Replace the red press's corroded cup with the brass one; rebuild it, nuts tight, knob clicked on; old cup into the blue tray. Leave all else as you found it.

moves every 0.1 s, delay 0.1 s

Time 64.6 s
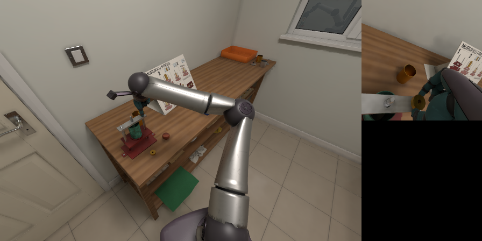C544 R454614382500600500461500592013t515527624i515566625m507544570r490540563l479539557e551581340

R501499499500466500500m500500497l501500498
R501498499500459500500m500500497r500500497l500500498e515534511
R501498499500464501500m500500497r500500497l500500498
R501498499500477501500
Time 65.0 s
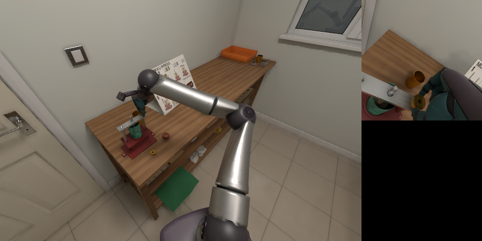C544 R453614382500600500429500570013t515527624i515566626m507544567r490540560l479540554e556591342

Rm500500497r500501497l500501498
R501499499
hold
Rm500501498r499501499l500501499
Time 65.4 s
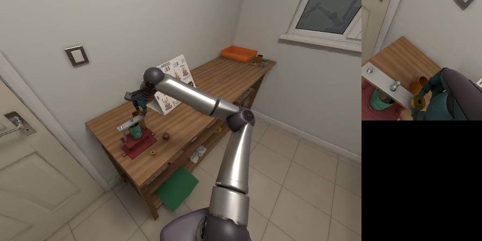C544 R453614382500600500423500564013t515527624i515566626m507544564r491541557l479540552e557593343

hold
R501498499
R501496499r500502499
R501493499
